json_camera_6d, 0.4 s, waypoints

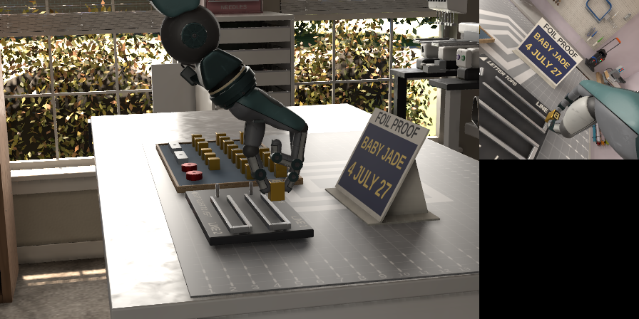R 51 32 1089, 2 98 22, 98 -6 18, 7, tips 15 31 124, 15 61 125, 7 45 63. Base. Camera 348, -2 -98 -22
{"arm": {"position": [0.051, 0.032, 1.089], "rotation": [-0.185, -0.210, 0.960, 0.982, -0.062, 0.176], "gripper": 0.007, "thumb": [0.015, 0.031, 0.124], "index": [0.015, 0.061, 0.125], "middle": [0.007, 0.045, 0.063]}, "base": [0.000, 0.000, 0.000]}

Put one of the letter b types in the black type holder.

{"arm": {"position": [0.051, 0.038, 1.090], "rotation": [-0.177, -0.210, 0.962, 0.984, -0.057, 0.168], "gripper": 0.000, "thumb": [0.016, 0.043, 0.120], "index": [0.018, 0.049, 0.121], "middle": [0.007, 0.045, 0.063]}, "base": [-0.001, 0.000, 0.000]}
